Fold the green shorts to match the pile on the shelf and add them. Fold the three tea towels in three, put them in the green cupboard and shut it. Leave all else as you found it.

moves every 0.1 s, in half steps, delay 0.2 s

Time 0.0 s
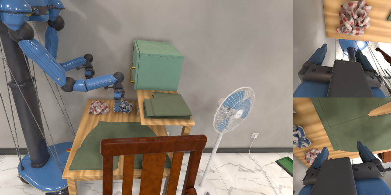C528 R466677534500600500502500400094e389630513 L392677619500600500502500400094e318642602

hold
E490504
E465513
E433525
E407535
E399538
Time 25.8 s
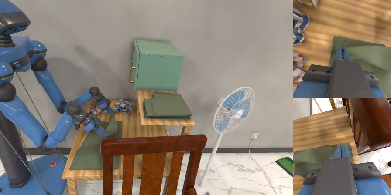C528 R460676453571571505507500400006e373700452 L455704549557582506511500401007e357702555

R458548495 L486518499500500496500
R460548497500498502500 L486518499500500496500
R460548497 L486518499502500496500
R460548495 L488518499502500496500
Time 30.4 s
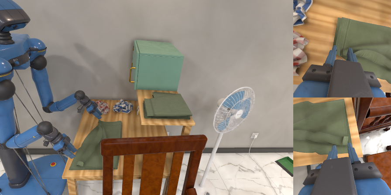C528 R415709447557582506510500401035e315704457 L431710548561579507511500401036e328705559

R502460500e502460500 L500462500e498460500
R500462500e500460500 L500462500e498460500
R500462500e500460500 L500462500e500460500
R500460500e500460500 L500462500e498460500
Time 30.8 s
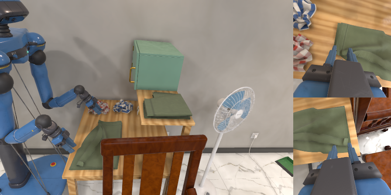C528 R415699447557582506510500401035e316695457 L431700548561579507511500401036e329696559

R500466500e496458500 L500466500e496460500
R500480500e490464503 L500478500e492466503
hold
hold
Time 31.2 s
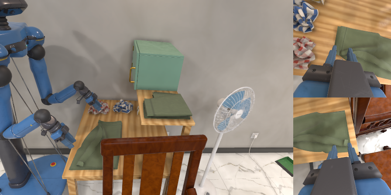C528 R415690447557582506510500401035e315684457 L431691548561579507511500401036e328685559

R500498500
hold
hold
R510508505498500506506 L505508488498500506505
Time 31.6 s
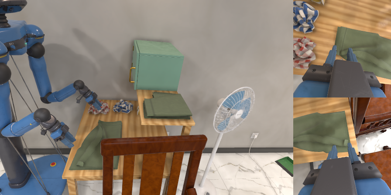C528 R415690447557582506510500401035e315684457 L431691548561579507511500401036e328685559

R523520512499500514516 L512520473497500514516
R538532519499500520500 L523532456498500522500
R548542525498500526527 L530540446498500528520
R552544526496500528500 L530542442496500532500
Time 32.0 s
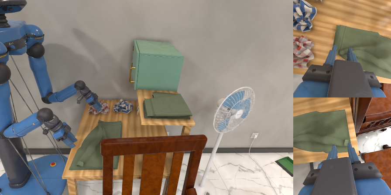C528 R417692448553585506510500401035e319685456 L432693545557582506511500401042e332685558

R550542526496498528515 L528542442496500532510
R548542527498498528500 L528540442496500530500
R548542527498500528511 L528540440494500531511
R548540527496500528500 L528540442494500531500
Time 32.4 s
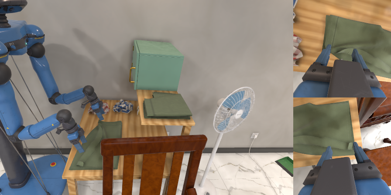C528 R430703454531595503511500401073e343685454 L440704531534594504511501401073e352679550

R548540527496500528510 L530540442496502530510
R548542525498500528500 L528540442496502530500
R544542523498500524500 L524540448496500528500
R525542514499500514500 L514542469497500516500
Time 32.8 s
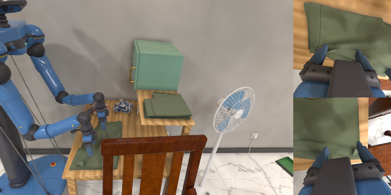C528 R439712460512599501511500401094e358681455 L446712519514599502511500401094e365672545

R508542505 L503542490
R498542500500500500500 L496542498
R494542500 L494540500
R490534499 L490534501
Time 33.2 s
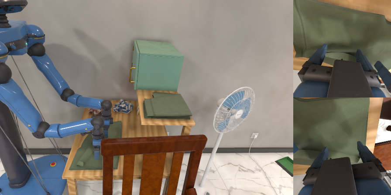C528 R446722463500600500511500401094e368678457 L449721512500600500511500401094e374665540

R482522497 L482524497
R474510496 L474512496
R468502496 L468504496
R466498497 L466498498
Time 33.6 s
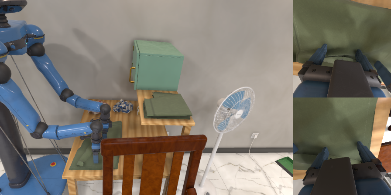C528 R444729463500600500511500401094e364679456 L447729512500600500511500401094e372666541

R466498497 L466498498
R466500497 L466500497
R468500496 L466502497
R474500498 L474500498
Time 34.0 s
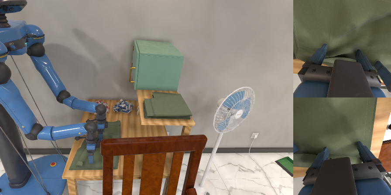C528 R436729462500600500511500401094e357681456 L440729511501600500510499401094e366671542

R482500497 L482500497
R492498499 L490500499
hold
hold
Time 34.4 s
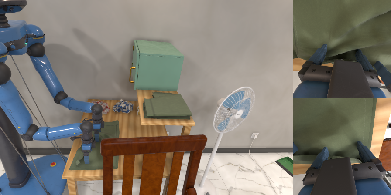C528 R431729461500600500511500401094e352683455 L434729510501600500510500401094e361674543

hold
R498500500
hold
hold
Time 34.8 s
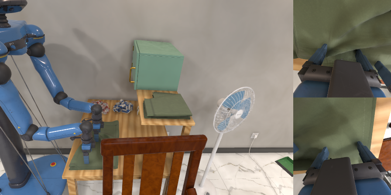C528 R430729461500600500511500401094e352683455 L434729510501600500510500401094e360674543

hold
hold
R500496500 L504500500
R500490500 L512500501
R500484500 L518498503
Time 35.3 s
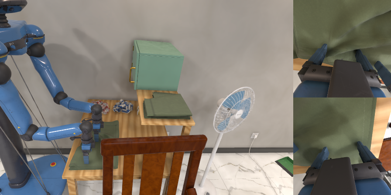C528 R430729461500600500511500401094e352683455 L434729510501600500510500401094e361674543

R500482500 L522500504
R500482500 L526500504
R500480500 L526496502
R504470502 L522482500
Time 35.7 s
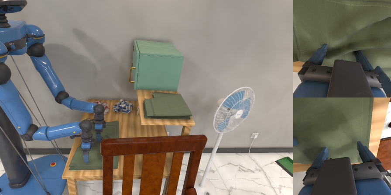C528 R430726461500600500511500401094e352683455 L438729511500600500510500401094e364672542

R506460502 L514466503500500500497
R510452501 L507450508
R510460501 L499444510
R506480502 L497462508
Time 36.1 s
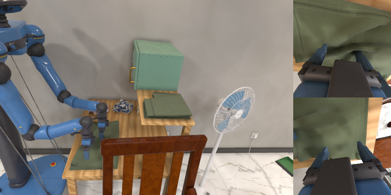C528 R431719461500600500511500401094e354682455 L442724512500600500510500401094e368669542

hold
hold
hold
hold
hold
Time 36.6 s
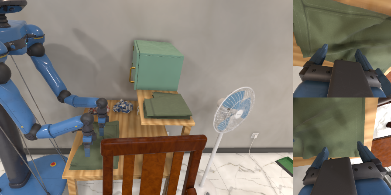C528 R432715461500600500511500401094e357682456 L442718513500600500510500401091e368669542

R498496500 L500496500
R500488500e498488500 L500486500e502486500
R500474500e498474500 L500474500e500472500
R500462500e498462500 L500462500e500462500
R498452500e500458500 L498452500e500458500
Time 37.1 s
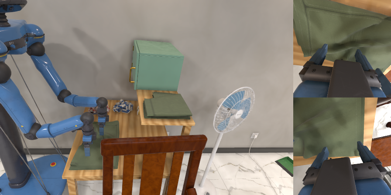C528 R432713461500600500511500401094e357681456 L442715513500600500510500401091e368668542

R500446500e502458500 L498446500e502456500
R500450500e500458500 L500450500e502458500
R500456500500500500500e500458500 L500458500e502458500
R500460500e498460500 L500462500e500458500
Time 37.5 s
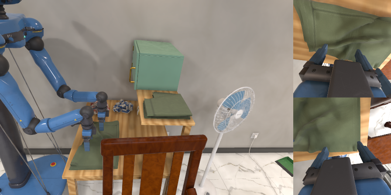C528 R432701461500600500511500401094e357669456 L442703513500600500510500401091e368657542

R500458500e498460500 L500458500e500460500
R498460500e498460500 L500458500e500458500
R498460500e500460500 L498458500e500460500
R500460500e500460500 L498460500e500460500
